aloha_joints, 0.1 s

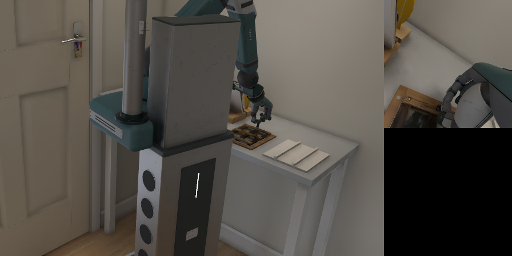R joints 94 38 125 -20 4, 43 -492 36, 4 -1 -100, -12 -99 0, 0, tips 18 38 106, 20 51 108, 7 44 74. Torso joints 607. Base. Camera -997 806 681, 68 -62 -39, -64 -76 9
[1.640, 0.671, 2.179, -0.356, 0.066, 0.00, 0.018, 0.038, 0.106, 0.020, 0.051, 0.108, 0.007, 0.044, 0.074, 0.607, 0.000, 0.000, 0.000]

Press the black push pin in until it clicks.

[1.639, 0.693, 2.174, -0.368, 0.066, 0.00, 0.018, 0.042, 0.107, 0.020, 0.050, 0.108, 0.007, 0.044, 0.074, 0.606, 0.000, 0.000, 0.000]
